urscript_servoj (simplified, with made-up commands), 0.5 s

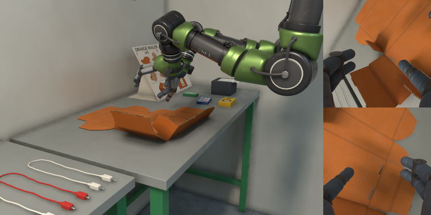R joints -17 8 97 25 -90 72, 575 -55 126, 49 -8 -87, 42 -85 32, 77, tips 0 -48 145, 12 46 147, -12 47 146. L joints -5 -1 113 26 -102 32, 552 125 174, 69 -13 -71, -65 -53 -54, 72, tips 0 45 145, 12 -44 147, -12 -44 147. Torso joints 710. Base. Camera 39 954 387, 47 -84 -28, -87 -49 -1
right: servoj([-0.2923, 0.1447, 1.7003, 0.4436, -1.5748, 1.2500])
right: rq_move(99)
right: set_thumb([0.000, -0.048, 0.145])
right: set_index([0.012, 0.046, 0.147])
right: set_middle([-0.012, 0.047, 0.146])
left: servoj([-0.0848, -0.0145, 1.9772, 0.4478, -1.7755, 0.5551])
left: rq_move(110)
left: set_thumb([0.000, 0.045, 0.145])
left: set_index([0.012, -0.044, 0.147])
left: set_middle([-0.012, -0.044, 0.147])
set_torso([0.710])
set_base([0.000, 0.000, 0.0000])

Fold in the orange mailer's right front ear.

right: servoj([-0.0076, -0.2712, 2.0953, 0.2350, -1.6892, 0.0453])
right: rq_move(98)
right: set_index([0.012, 0.046, 0.146])
left: servoj([-0.2425, 0.2002, 1.6213, 0.6268, -1.5950, 1.7457])
left: set_index([0.012, -0.043, 0.146])
left: set_middle([-0.012, -0.043, 0.146])
set_base([0.000, 0.000, 0.0002])
